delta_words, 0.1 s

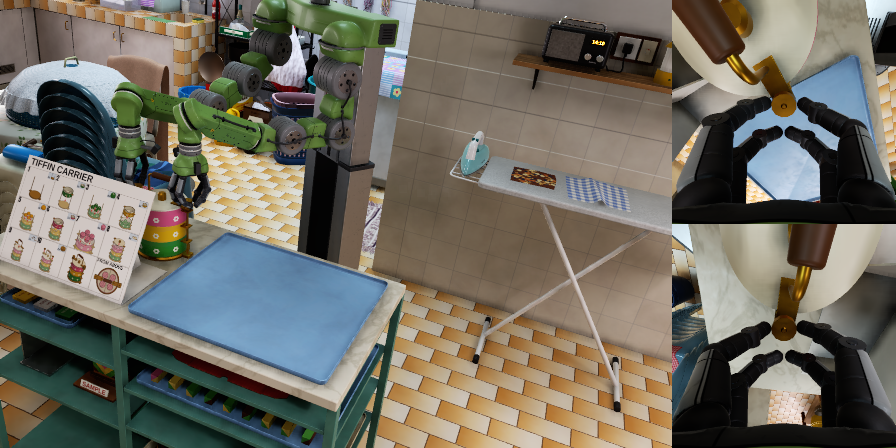R -515 754 1595, 0 100 0, -20 0 -98, 28, tips 18 -21 147, 18 22 147, -18 9 143, -18 -9 143. L -328 754 1512, 0 100 0, 78 0 62, 28, tips 19 22 147, 18 -22 147, -18 -9 143, -18 9 143. Base. Camera 1761, 5 46 89, 99 -11 0

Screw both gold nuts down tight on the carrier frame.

R near 7 ccw 24 open 6t500499500i500501500m500510504r500491504 L right 5 down 1 away 5 ccw 24 open 5t500501500i500499500m500490504r500510504 B500500500
